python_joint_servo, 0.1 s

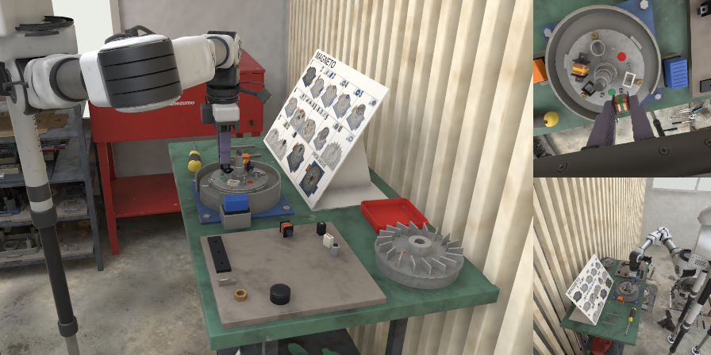R joints 53 103 -86 136 -79 84 70, 555 94 105, 0 -1 -100, 23 -97 1, 21. Torso joints 663. Base. Camera 636 -888 519, 1 90 -43, 100 0 2
arm.servo_j([0.918, 1.795, -1.506, 2.382, -1.371, 1.459, 1.227])
arm.gripper.move(0.021)
torso.move(0.663)
base.move(0.000, 0.000, 0.000)

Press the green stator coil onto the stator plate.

arm.servo_j([0.866, 1.790, -1.533, 2.384, -1.391, 1.440, 1.268])
arm.gripper.move(0.000)
